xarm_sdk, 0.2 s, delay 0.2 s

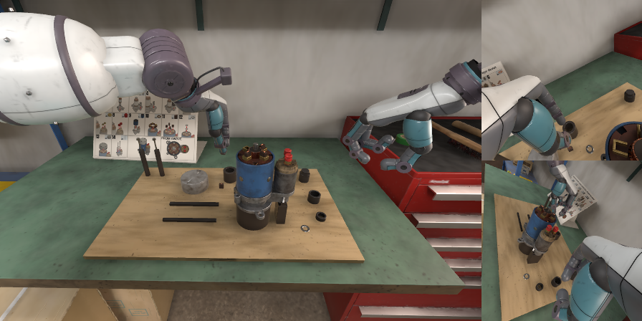R 623 -258 207, 1 -1 -100, 68 73 0, 7, tips 24 39 134, 26 78 136, 9 54 93. L 762 58 181, 2 -21 -98, -99 10 -5, 5, tips 22 -40 153, 24 -77 155, 9 -54 93. Base. Camera 256 2 436, 86 2 -52, 2 -100 0
right.set_servo_cartesian([622.6, -258.4, 207.1, -180.0, 0.5, 137.3])
right.set_gripper_position(47)
right.move_thumb(24.1, 39.0, 133.5)
right.move_index(26.2, 77.6, 135.7)
right.move_middle(8.8, 54.3, 92.5)
left.set_servo_cartesian([762.3, 58.1, 181.4, -177.3, -12.1, -96.2])
left.set_gripper_position(39)
left.move_thumb(21.8, -39.8, 153.4)
left.move_index(23.5, -76.6, 155.2)
left.move_middle(8.9, -54.5, 93.0)
base.move(0.0, 0.0, 0.0)

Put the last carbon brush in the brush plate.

right.set_servo_cartesian([622.8, -258.4, 207.3, -179.9, 0.5, 137.3])
right.move_thumb(24.2, 39.0, 133.5)
right.move_index(26.0, 77.5, 135.6)
right.move_middle(8.8, 54.4, 92.7)
left.set_servo_cartesian([785.6, 78.8, 105.6, -176.8, -17.7, -86.5])
left.set_gripper_position(38)
left.move_thumb(21.6, -39.5, 153.4)
left.move_index(23.5, -77.1, 155.1)
left.move_middle(8.9, -54.5, 92.3)
base.move(-0.1, 0.0, 0.0)
